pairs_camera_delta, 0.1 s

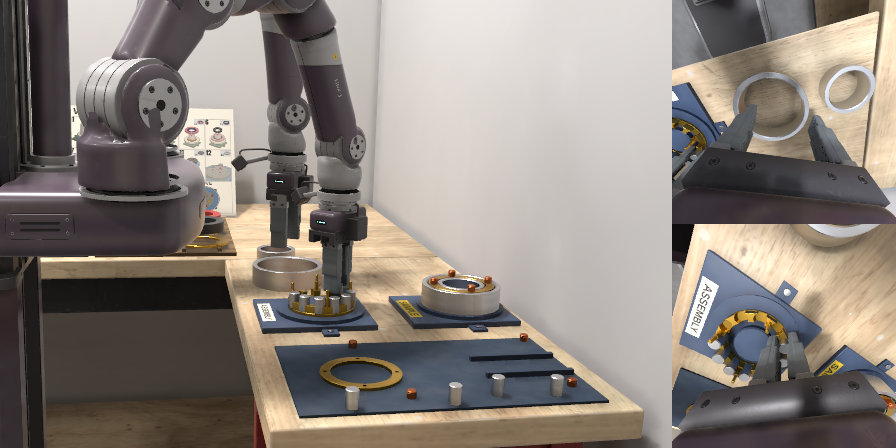R 1 96 1305, -3 98 20, 56 -15 82, 15. L -92 23 1475, -4 98 19, 22 -18 96, 73. Base. Camera 390, 4 -98 -19

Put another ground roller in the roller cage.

R: position x=+0 y=+2 z=+0 rotation rx=+0.1 ry=-0.1 rz=+0.5 grip=+10 | L: position x=+1 y=+0 z=+0 | base forward=+0 left=+0 turn_left=+0.0
